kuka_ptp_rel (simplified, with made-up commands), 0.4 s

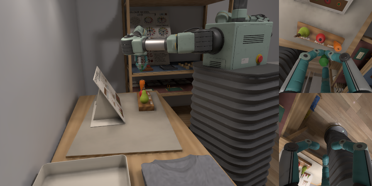R joints 113 59 -91 131 -109 119 43, 349 -260 1139, 0 0 -100, -98 17 0, 35, tips 0 -26 132, 22 13 132, -22 13 133. L joints 85 42 -74 88 -140 129 24, 547 268 1055, -1 0 -100, 91 42 0, 5, tips 0 6 145, 9 -6 146, -12 -7 146. Torso joints 426. Base. Camera -647 893 1306, 85 -43 -30, -46 -89 -3

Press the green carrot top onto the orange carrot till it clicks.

R: PTP_REL {A1 -0.52, A2 0.10, A3 -0.06, A4 0.50, A5 -0.27, A6 -0.49, A7 0.57}
R: GRIP(34.8)
L: PTP_REL {A1 -3.93, A2 -9.15, A3 0.66, A4 -13.02, A5 -2.62, A6 -5.61, A7 -1.32}
L: GRIP(13.2)
SET_torso({t1 4.1})
